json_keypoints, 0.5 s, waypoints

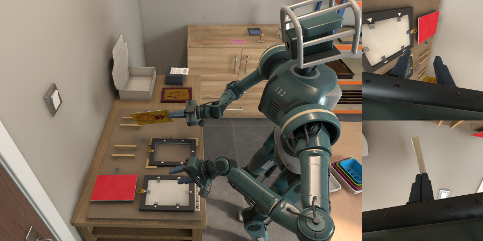R 536 -75 1038, 99 -1 -15, -5 93 -37, 0. L 493 267 1036, 79 -21 -57, 55 -15 82, 48. Base. Camera 443 871 1870, 4 -74 -67, -100 -3 -2
{"right": {"points": [417.5, -74.3, 1056.6, 536.6, -84.7, 1042.0, 535.6, -65.9, 1034.5]}, "left": {"points": [398.4, 292.3, 1105.2, 512.1, 261.9, 1064.1, 474.6, 272.0, 1008.6]}, "base": [0.0, 0.0, 0.000]}

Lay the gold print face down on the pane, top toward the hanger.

{"right": {"points": [354.1, -19.1, 1035.3, 472.2, -21.8, 1012.1, 467.0, -15.8, 993.7]}, "left": {"points": [398.4, 292.3, 1105.3, 511.9, 260.8, 1064.5, 474.9, 271.8, 1009.0]}, "base": [-0.1, -0.2, 0.000]}
